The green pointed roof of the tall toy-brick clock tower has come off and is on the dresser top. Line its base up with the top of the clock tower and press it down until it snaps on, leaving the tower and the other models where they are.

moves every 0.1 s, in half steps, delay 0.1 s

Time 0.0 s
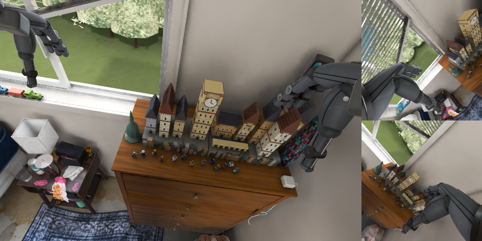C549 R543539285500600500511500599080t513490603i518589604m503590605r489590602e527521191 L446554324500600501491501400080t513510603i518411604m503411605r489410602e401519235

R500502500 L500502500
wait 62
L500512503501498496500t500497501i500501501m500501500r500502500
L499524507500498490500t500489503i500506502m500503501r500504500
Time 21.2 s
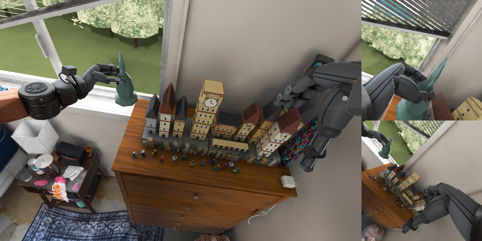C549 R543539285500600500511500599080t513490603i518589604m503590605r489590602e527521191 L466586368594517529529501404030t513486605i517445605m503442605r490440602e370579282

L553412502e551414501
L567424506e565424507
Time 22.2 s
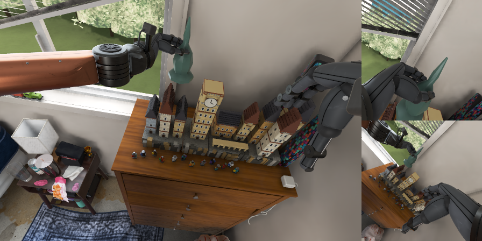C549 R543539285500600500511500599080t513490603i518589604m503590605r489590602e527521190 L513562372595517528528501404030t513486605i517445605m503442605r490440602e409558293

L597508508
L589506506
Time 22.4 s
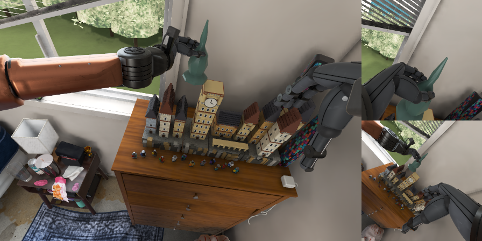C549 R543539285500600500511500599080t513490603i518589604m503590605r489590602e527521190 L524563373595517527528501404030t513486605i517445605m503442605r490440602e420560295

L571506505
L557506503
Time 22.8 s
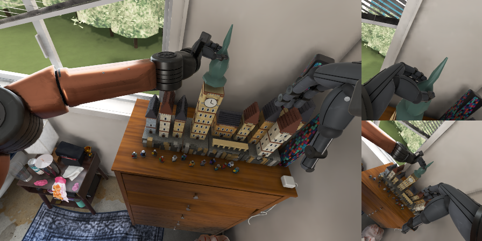C549 R543539285500600500511500599080t513490603i518589604m503590605r489590602e527521191 L540564374595517527528501404030t513486605i517445605m503442605r490440602e438563295

L510502500
hold
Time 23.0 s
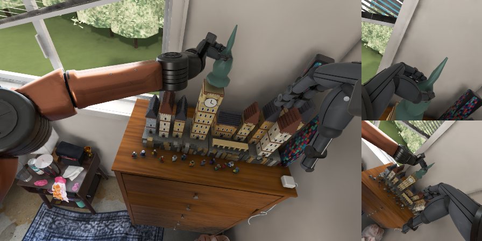C549 R543539285500600500511500599080t513490603i518589604m503590605r489590602e527521191 L542564374595517527528501404030t513486605i517445605m503442605r490440602e441564295

hold
hold
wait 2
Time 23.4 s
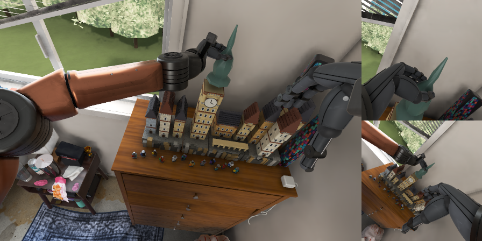C549 R543539285500600500511500599080t513490603i518589604m503590605r489590602e527521191 L542564374595517528528501404030t513486605i517445605m503442605r490440602e442564294

L498504499
hold
hold
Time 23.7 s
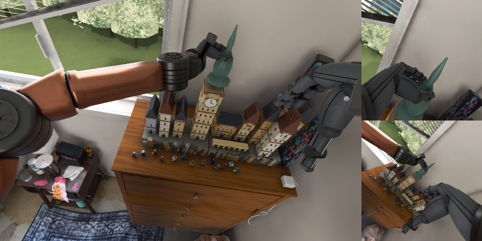C549 R543539285500600500511500599080t513490603i518589604m503590605r489590602e527521191 L542564374595517528528501404030t513486605i517445605m503442605r490440602e442564295

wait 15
L497504497
L495508496
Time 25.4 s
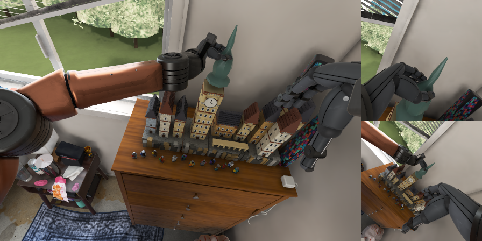C549 R543539285500600500511500599080t513490603i518589604m503590605r489590602e527521191 L542564374595517528528501404030t513486605i517445605m503442605r490440602e441564295

L493510496
L493512496
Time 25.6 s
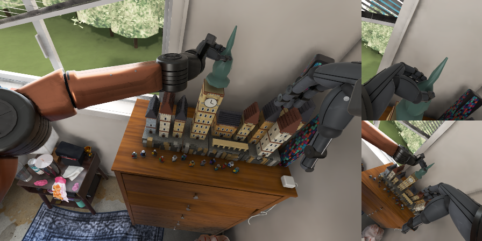C549 R543539285500600500511500599080t513490603i518589604m503590605r489590602e527521191 L541564374595517528528501404030t513486605i517445605m503442605r490440602e441564295

L495512496
L495512496
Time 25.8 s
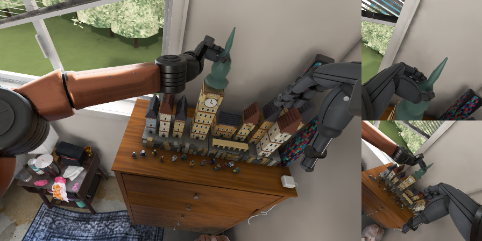C549 R543539285500600500511500599080t513490603i518589604m503590605r489590602e527521191 L540566374595517528528501404030t513486605i517445605m503442605r490440602e440565295

L498512496
L497512497502500501500
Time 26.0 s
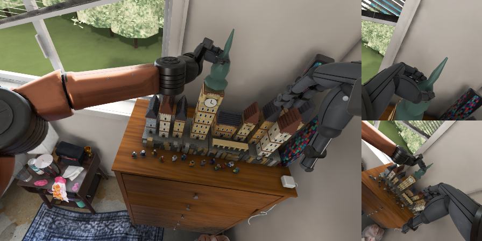C549 R543539285500600500511500599080t513490603i518589604m503590605r489590602e527521191 L540567373595517528528501404030t513486605i517445605m503442605r490440602e439565296

L497514497
L498514499
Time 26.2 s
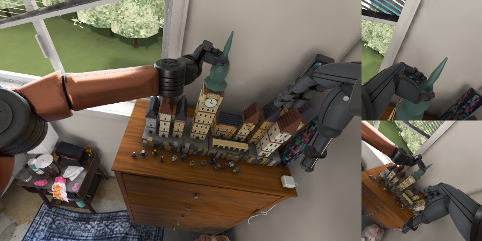C549 R543539285500600500511500599080t513490603i518589604m503590605r489590602e527521191 L540568373594517528528501404030t513486605i517445605m503442605r490440602e438565296

L501514498
L501514498t500481496m501507497r499501500
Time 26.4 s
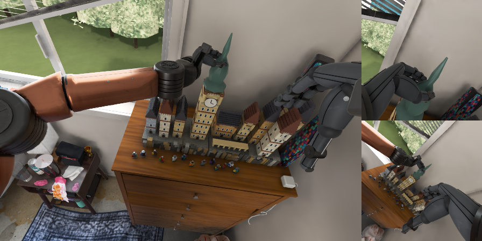C549 R543539285500600500511500599080t513490603i518589604m503590605r489590602e527521191 L540569373594518528528502404030t513486605i517445605m503442605r490440602e438566296

L500514500
L499516502
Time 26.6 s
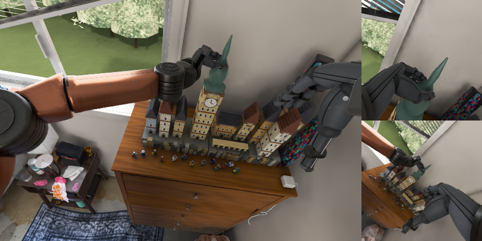C549 R543539285500600500511500599080t513490603i518589604m503590605r489590602e527521191 L540570373594518528528502404030t513486605i517445605m503442605r490440602e438567296

L499520502
L500524503
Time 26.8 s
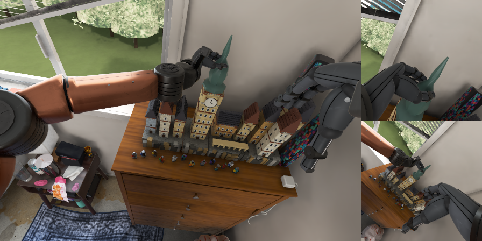C549 R543539285500600501511500599080t513490603i518589604m503590605r489590602e527521191 L540570373595517528528502404030t514486605i517445605m504443605r489440602e438567297

L502526504
L502528504t497481496m500507498r500502500
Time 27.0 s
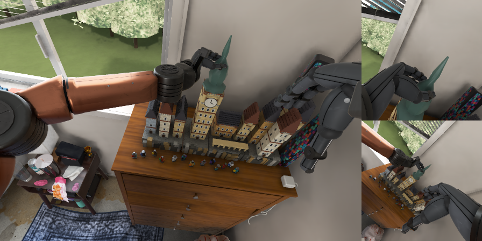C549 R543539285500600501511499599080t513490603i518589604m503590605r489590602e527521190 L540571373595517528528502404030t515486605i517445606m505442605r489439602e438568297

L502532504
L502536504t498480496i500511497m499506499r500503499
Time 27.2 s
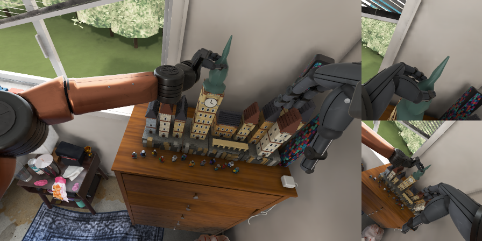C549 R543539285500600501511499599080t513490603i518589604m503590605r489590602e527521190 L540571373595516528528502404030t516487605i517445606m505442605r489439602e438568297

L500502503499500502500
hold
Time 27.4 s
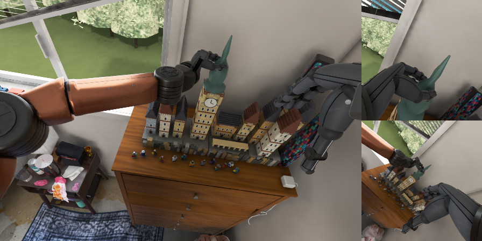C549 R543539285500600501511499599080t513490603i518589604m503590605r489590602e527521190 L540572373595516528528502404031t518487605i518444606m505442605r489439602e438569297

hold
Lt498480496r501502500
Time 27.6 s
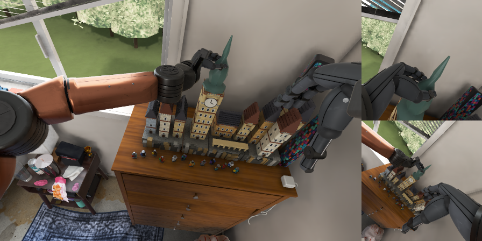C549 R543539285500600500511500599080t513490603i518589604m503590605r489590602e527521190 L540571373595517528528502404031t517487605i518445606m504442606r489440602e438568297

hold
hold
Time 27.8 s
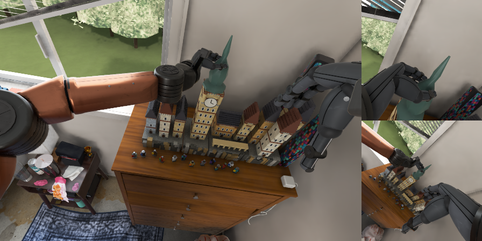C549 R543539285500600500511500599080t513490603i518589604m503590605r489590602e527521191 L540571373595517528528502404031t517487605i518445606m504442606r489440602e438568297

hold
hold
Lt499480496i499510497
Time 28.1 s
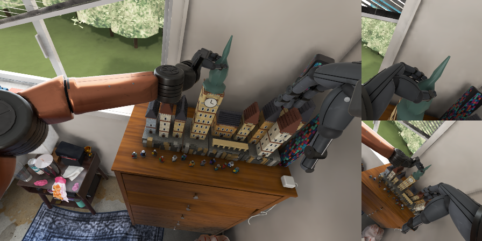C549 R543539285500600500511500599080t513490603i518589604m503590605r489590602e527521191 L540571373595517528528502404031t517487605i517445606m504442606r490440602e438568297

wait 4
Lt500484497i500508497m500505498r500502500
L500504500497500500500t500495499i500503499m500502499r500501500
Lt500501500i500499500m500499500r500499500
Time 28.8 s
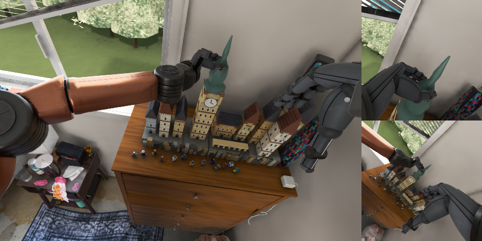C549 R543539285500600500511500599080t513490603i518589604m503590605r489590602e527521191 L540571373595517528528502404031t517487605i517445605m504442605r490440602e438568297

L500502500t500503500i500497500m500497500r500496500
Lt500504500i500495500m500495500r500494500
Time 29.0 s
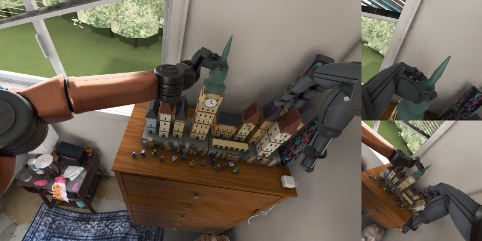C549 R543539285500600500511500599080t513490603i518589604m503590605r489590602e527521191 L540571373595517528528501404034t518489605i517444605m504442606r490439602e438567297

Lt497506500i500487500m500490500r500493500
Lt496503500i500490500m500492500
